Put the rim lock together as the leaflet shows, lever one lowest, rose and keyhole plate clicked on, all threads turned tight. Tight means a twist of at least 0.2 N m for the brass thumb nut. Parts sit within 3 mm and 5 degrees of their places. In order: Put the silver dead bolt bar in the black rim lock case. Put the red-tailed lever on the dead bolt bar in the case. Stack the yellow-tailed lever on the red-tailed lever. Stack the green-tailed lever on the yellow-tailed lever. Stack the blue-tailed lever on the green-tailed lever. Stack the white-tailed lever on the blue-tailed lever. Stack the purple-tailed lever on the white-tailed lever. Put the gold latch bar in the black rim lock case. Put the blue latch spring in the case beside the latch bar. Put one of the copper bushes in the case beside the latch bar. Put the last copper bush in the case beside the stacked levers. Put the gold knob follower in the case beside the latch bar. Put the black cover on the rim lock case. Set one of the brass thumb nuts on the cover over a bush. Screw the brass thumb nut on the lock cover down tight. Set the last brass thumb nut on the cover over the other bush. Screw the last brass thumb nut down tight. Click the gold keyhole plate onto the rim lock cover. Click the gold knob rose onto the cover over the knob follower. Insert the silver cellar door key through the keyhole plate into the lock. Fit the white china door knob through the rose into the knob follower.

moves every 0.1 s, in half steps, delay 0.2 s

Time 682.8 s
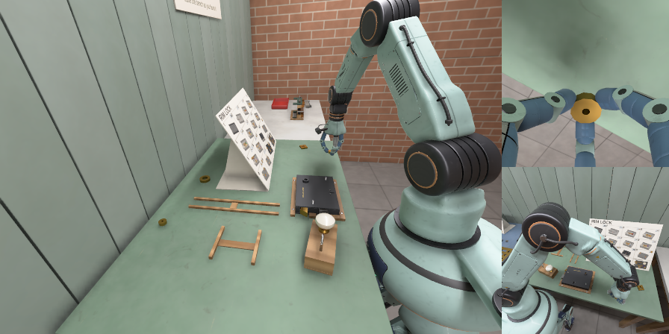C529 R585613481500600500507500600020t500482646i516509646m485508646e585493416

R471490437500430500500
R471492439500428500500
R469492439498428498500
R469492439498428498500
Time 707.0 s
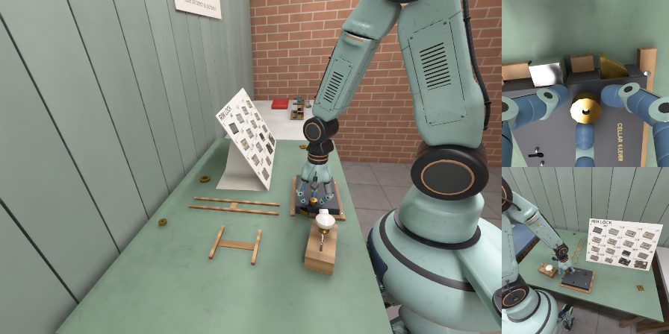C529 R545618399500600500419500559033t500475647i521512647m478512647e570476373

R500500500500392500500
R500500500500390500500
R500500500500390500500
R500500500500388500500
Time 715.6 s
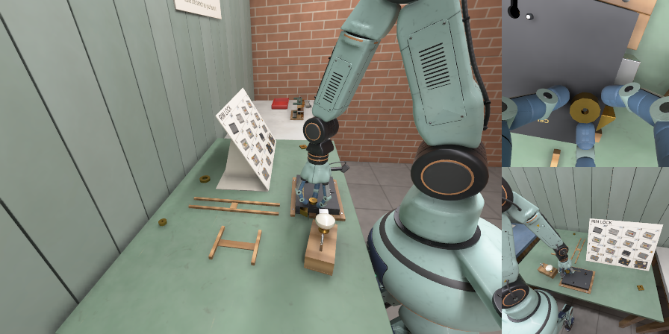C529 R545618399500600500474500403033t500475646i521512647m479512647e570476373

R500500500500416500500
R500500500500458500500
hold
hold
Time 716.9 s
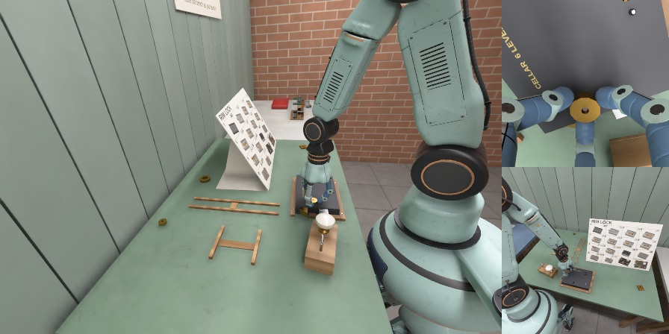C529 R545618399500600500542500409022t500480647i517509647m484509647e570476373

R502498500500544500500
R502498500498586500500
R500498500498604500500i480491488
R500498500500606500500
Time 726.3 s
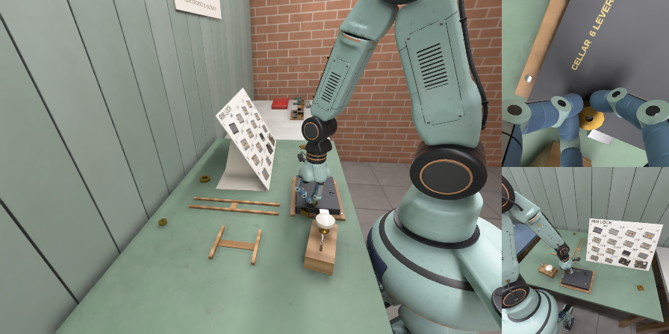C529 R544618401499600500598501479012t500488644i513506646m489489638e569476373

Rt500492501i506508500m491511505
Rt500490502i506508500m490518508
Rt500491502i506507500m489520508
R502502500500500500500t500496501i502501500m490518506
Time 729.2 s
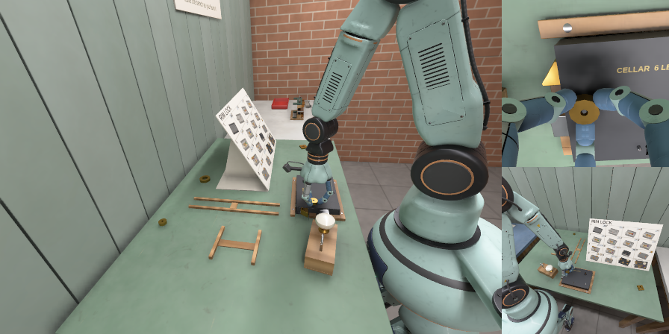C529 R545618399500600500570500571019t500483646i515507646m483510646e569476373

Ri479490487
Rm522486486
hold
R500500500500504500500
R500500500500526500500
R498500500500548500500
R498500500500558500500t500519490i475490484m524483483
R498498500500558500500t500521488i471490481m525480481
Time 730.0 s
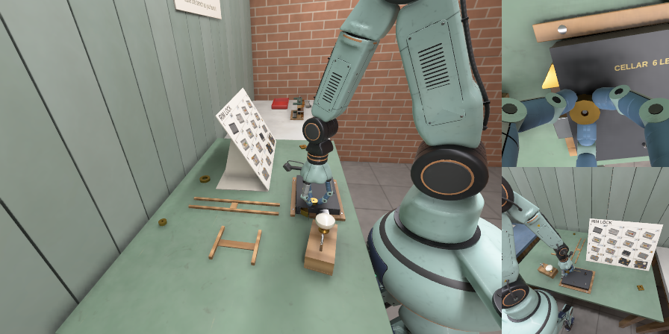C529 R545618399500600500582500557019t500483646i516506646m485512646e569476373

R498498502502538500500t500523487i468489478m526476479
Ri467490477m523474479
Ri466491478m521473480
Rm521472480
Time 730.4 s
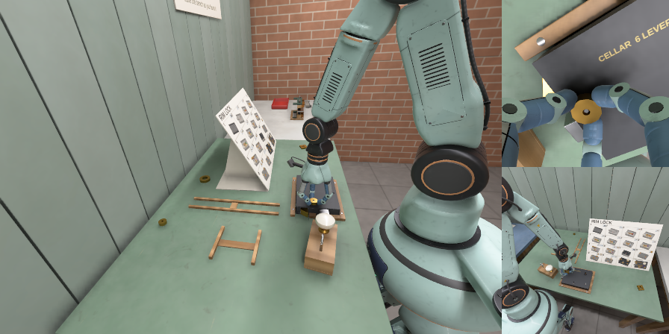C529 R545618399501600500594499533019t500483646i517505646m489515645e569476373

R498498502500504502500
R498498502500524502500t501524486i466492477m520471479
R498498502500542500500
R498500502500532500500t501524486i466494478m519468479
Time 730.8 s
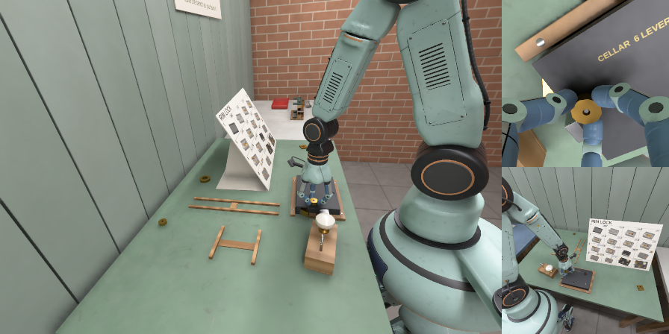C529 R545618399500600500595500531019t500483646i517505646m489515645e569476373

R500498498500514500500t501523486i468496480m520466478
Rt501523487i469498482m519465478
Rt501523487i469499482
R497498496500504500500t501523486m519464477
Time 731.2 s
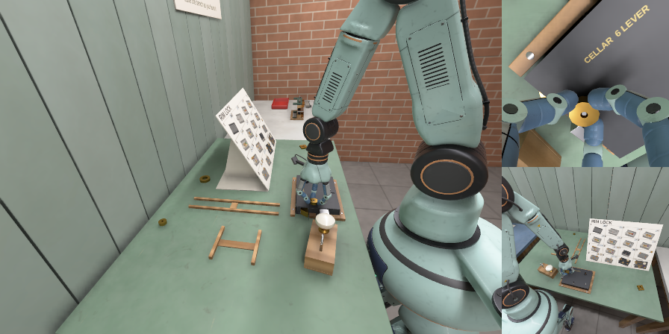C529 R545618400500600500599500513017t500484645i513504644m488516645e569476373

R497498496500524500500t501524486i469499482m518463477
R499498496500540500500t502524486i470500482m518462477
R497498496500532500500t502524486i470501483
R497498495t502524485i470502483m517461476
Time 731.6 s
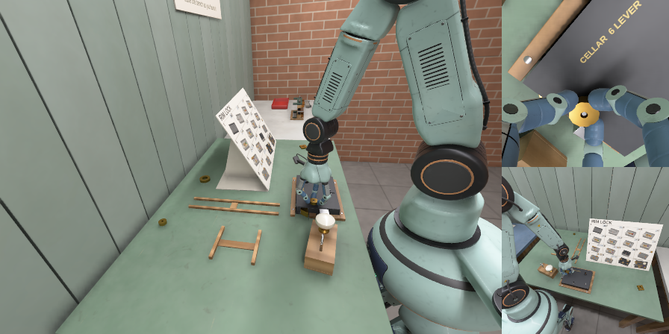C529 R545618400500600500600500501017t500484645i513504644m489517645e569476373

Rt502523485i470503483
Rt502523486i469504483
Rt502518490i476501487m519469480
Rt500506497i492499497m507492496
Rt500499500i501500500m499500500
Rt500497500i502502500m496501500
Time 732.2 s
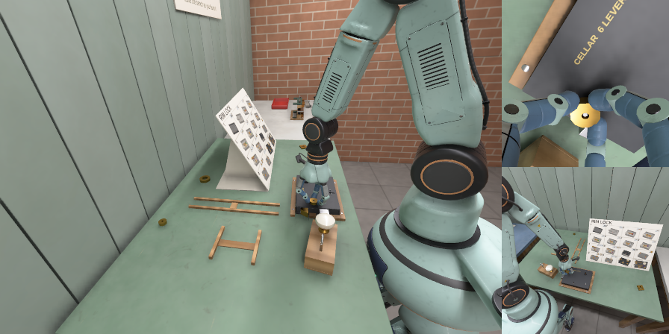C529 R545618400500600500600500492017t500485645i513504645m490519645e569476373

Rt500495500i502503499m494501500
Rt500491501i505507501m492500501
Rt500493501i506509501m490494501
Ri505508501m493493501
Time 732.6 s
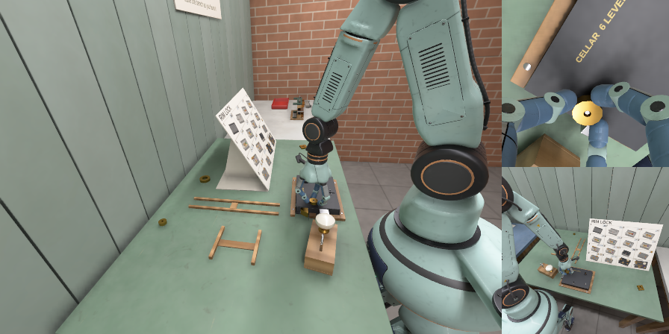C529 R544618400500600500600500492026t500481645i518506645m486521645e569476373

R500500500500492500500t500498501i502503501m496494501
R500500500500452500500
R500500500500408500500
R500500500500388500500m500499500
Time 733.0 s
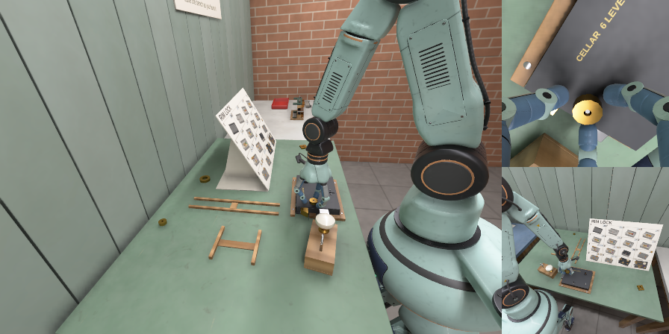C529 R544618399500600500600500494036t500475646i523514646m478515646e569476373

R500500500500390500500t500506500i496497500m504497500
R500500500500430500500
R500500500500476500500t500506500i495497500m504497500
Rt500506500i495497500m505497500
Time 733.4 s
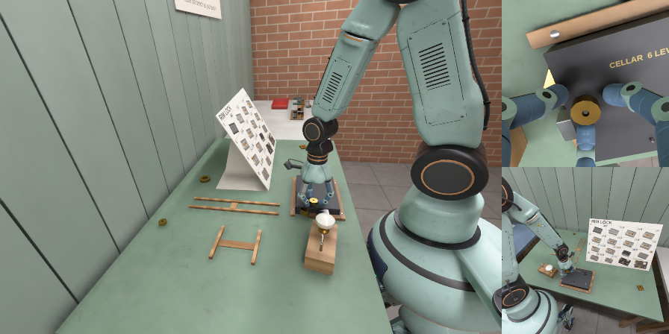C529 R544618399500600500573500568031t500477647i521512647m480512647e569476373

Rt500506500i495497500m501500500
Rt500501500i495497500
Rt500506497i494497497m507496497
Rt500515492i483490489m520488489
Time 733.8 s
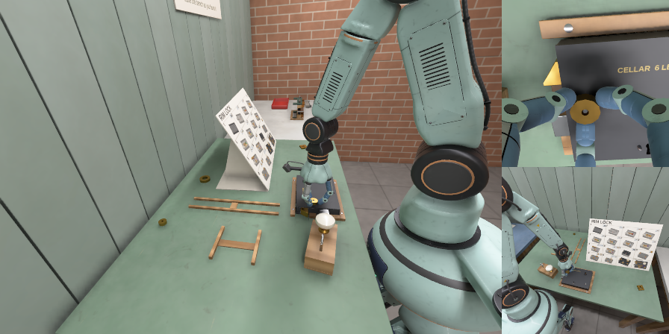C529 R544618399500600500570500571023t500482648i516509647m481511647e570476373

Rt500523487i474485481m529482480
Rt500519490i479489486m524485485
Ri479490487
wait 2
R500500500500524500500
R500500500500550500500
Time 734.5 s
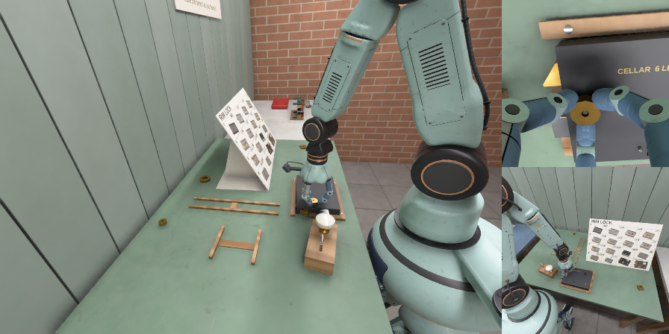C529 R544618399500600500571500571019t500484646i514507646m483510646e569476373

R498500500500560500500t500519490i477491486m524483484
R498500500500556500500t500521488i472491483m525479482
R498498502500536500500t500523486i468492480m525475479
Rt500524485i466493478m524472478
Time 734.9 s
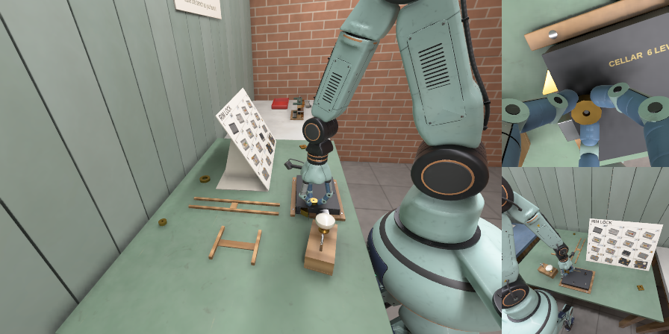C529 R544618399500600500588500547019t500484646i517504646m486514646e569476373

Ri465495478m523470478
Rt500524486i465495479
R498498502500506500500i465496479m522469478
R498498502500524500500
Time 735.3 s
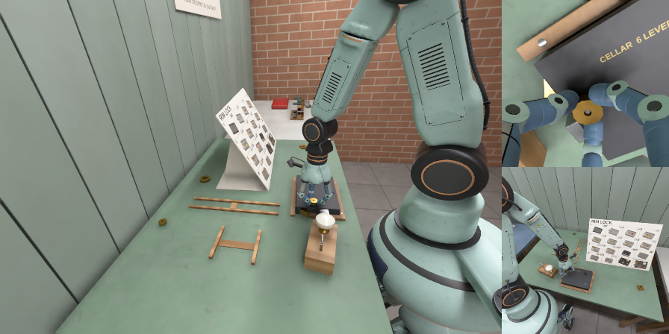C529 R544618399500600500594500534019t500485646i517502645m488516646e569476373

R498498502502542500500t501524486i464498479m521467478
R500498502502532500500
R500498500500514500500t501524486i465500480m520464477
Rt501524486i467501481m520463476
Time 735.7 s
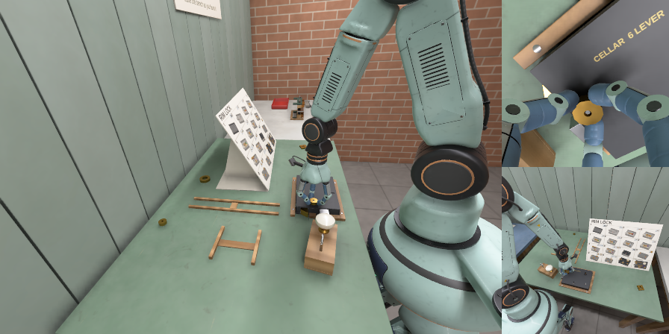C529 R544618400500600500599500515018t500486646i516502645m488517646e569476373

Rt501523486i467502481m520462476
R501500496500504500500t501523486m520461475
R499500496500522500500t501524486i468501481
R499500494500540500500t501524485i470499482m520461475
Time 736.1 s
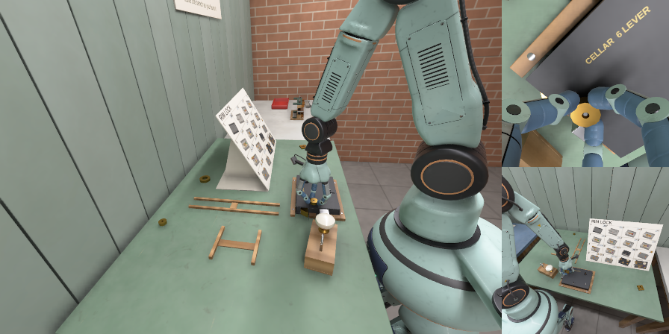C529 R544618400500600500599500512017t500486646i514504645m487517646e569477373

R499500494500532500500t501524485
R499500494500514500500t501524485i470500482
Rt501524486
Rt501523486i469501482
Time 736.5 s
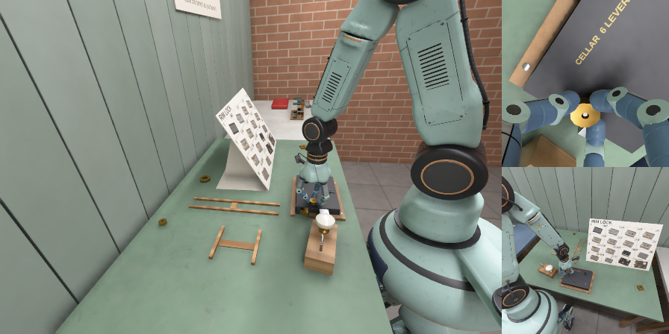C529 R545618400500600500600500494017t500486645i512506645m488519646e569477373

Rt501518490i476498487m521468479
Rt500506497i492499497m507488496
Rt500499500i501501500m499501500
Rt500497500i502502500m496501500
Rt500495500i502504500m494501500
Rt500489500i507508500m489499500
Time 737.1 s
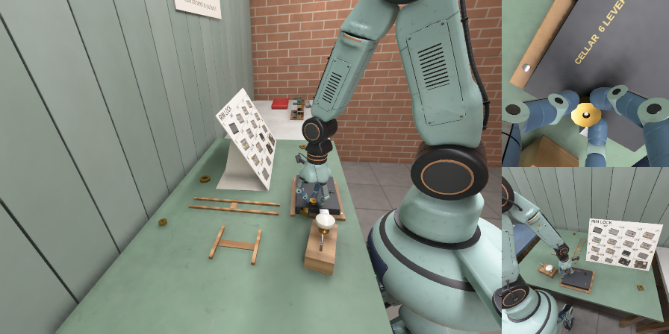C529 R544618400500600500600500492022t500484646i516506646m489521646e569476373

Ri508509500m489496500
Rt500494501m494494501
Ri502502501
Ri500499501m500497501
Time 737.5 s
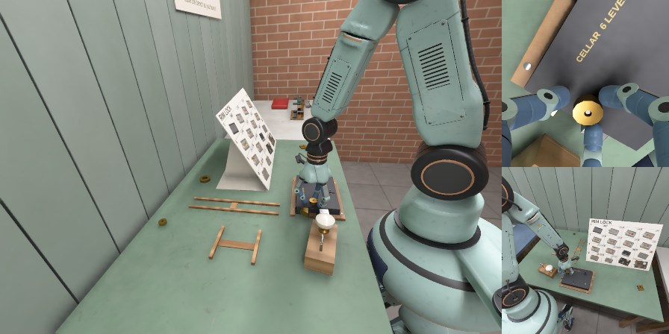C529 R544618399500600500600500492036t500475646i521512646m479519646e569476373

Rm500497500
hold
hold
R500486500
R498468498m500499500
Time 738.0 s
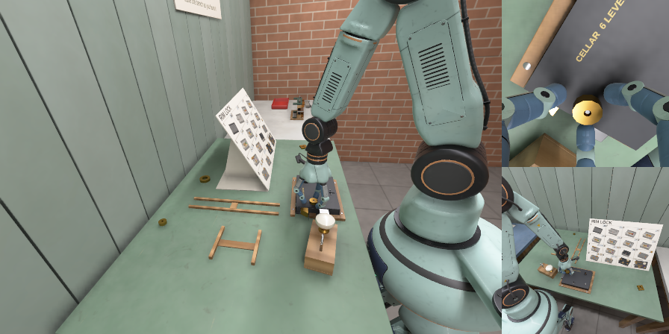C529 R544618400500600500600500492038t500473647i524514647m477514647e569476373

R494448499500500502500
R487436498498498502500t500498500i502501500m498502500
R467448497497496505500m498502500
R438466496498494509500t500498500
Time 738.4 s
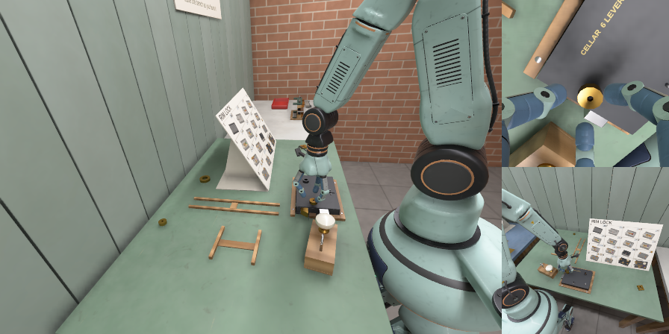C529 R543610399499600500600501492038t500473647i524513647m477513647e575474368

R411486496496492511500
R392498493495490515500
R382504494493490518500
R378506492494490520500
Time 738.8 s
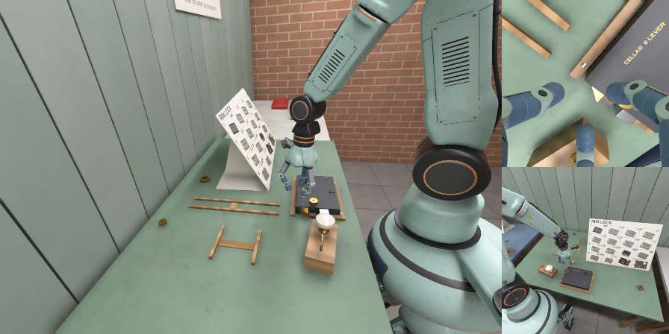C529 R528603398493600498600507497043t500471647i525514647m475515647e577473366

R376506493496488521500
R374506493496488521500
R374504493496490521500
R374504493496490521500
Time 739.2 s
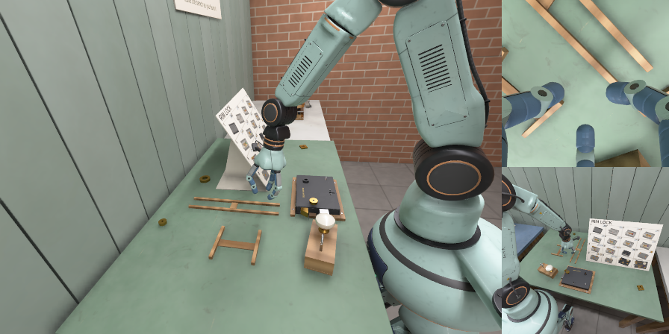C529 R498604397479597493597522506043t500470647i526515647m475515647e562479372

R376504493496490521500
R374506493498490521500
R376506493499490523500
R376506493499490523500
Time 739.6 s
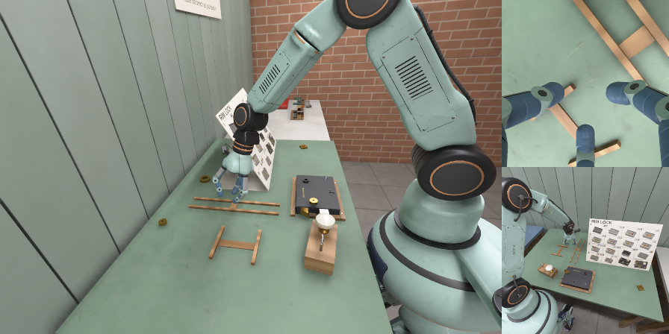C529 R470605395466593488593535512043t500470647i526515647m475515647e549487375

R374506493499490523500
R372506494499490523500
R374506493499490523500
R378506494501490522500
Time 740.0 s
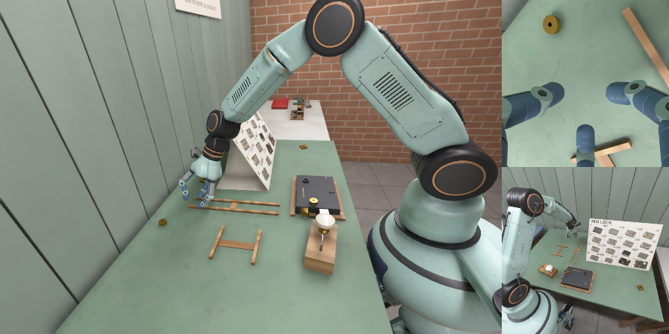C529 R446606393455588485586547518043t500470647i526515647m475515647e539495377

R393510495500492520500
R409518494499494516500
R436534497500496512500
R461548500500498510500
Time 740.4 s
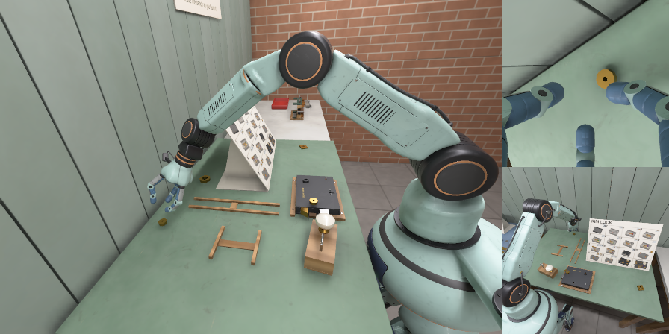C529 R422607392445581481578558524043t500470647i526514647m475515647e527510379

R482546502
R495536503
R500518502
hold
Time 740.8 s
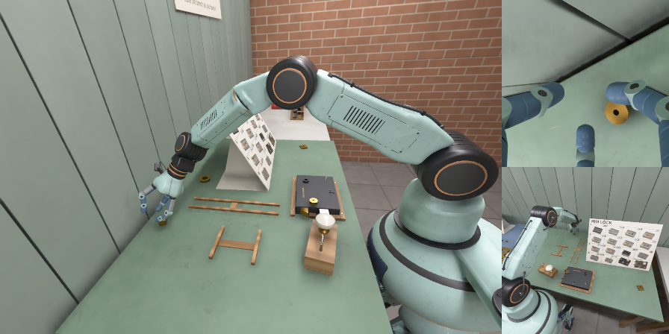C529 R414617391441578480574562525043t500470647i526514647m475515647e521521380

hold
hold
R510508500502500498500
R518514498
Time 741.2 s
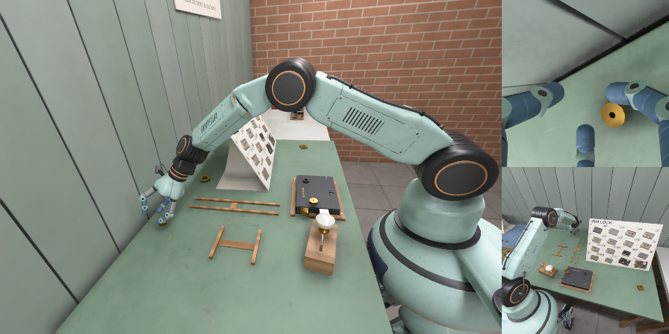C529 R414617391441578480574562525043t500470647i526514647m475515647e520522380

R514522497
R506532499t500506500i494497500m505497500
R500532500t500512500i489494500m511494500
R498524500t500512500i489494500m511494500
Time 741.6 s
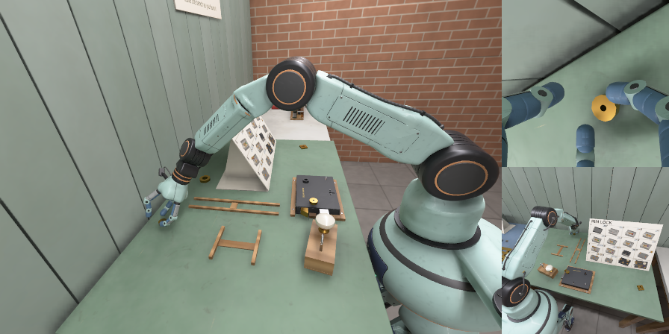C529 R417621391442579480575561526043t500471647i525514647m475515647e521521380

R500514500t500504499i495497498m505497498
Rt500503498i493497496m507497496
Rt500502497i492498495m508498495
Rt500502498i492499497m508499497
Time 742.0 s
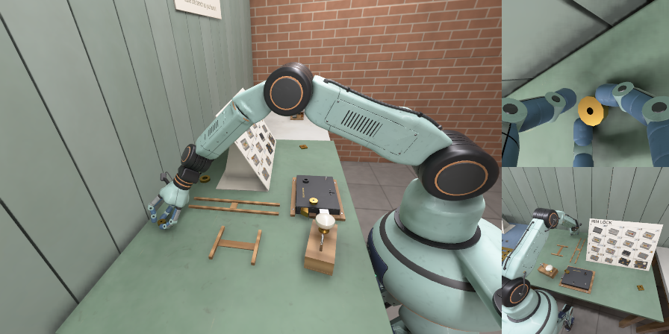C529 R417625391442579480575561525024t500482646i519507646m481508646e519524381

hold
hold
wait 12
R500496500
R500492500
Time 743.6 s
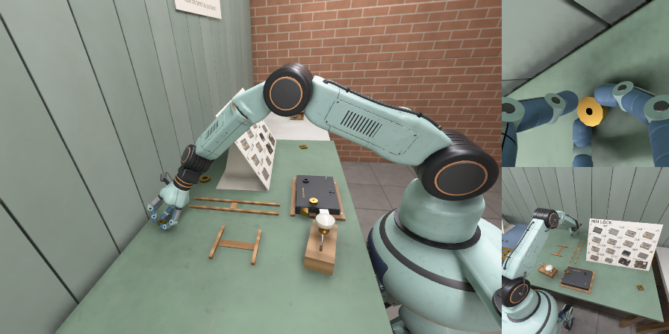C529 R417625391442579480575561525022t500484644i519507646m481507646e519524381

R500488500
R500488500
R500492500
hold
